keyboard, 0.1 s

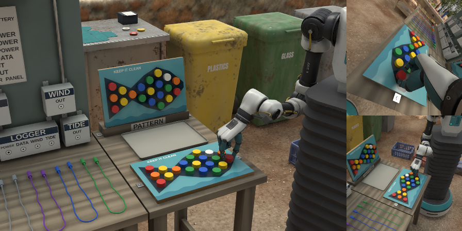R 208 812 1341, -1 100 0, -89 -1 -45, 14, tips 15 26 124, 15 66 125, 7 45 63, -10 42 56, -22 42 51. Base. Camera 850, 0 44 90, 100 -1 0

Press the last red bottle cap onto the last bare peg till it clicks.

> r2 z3 thumb 0 -2 0 index 0 3 0
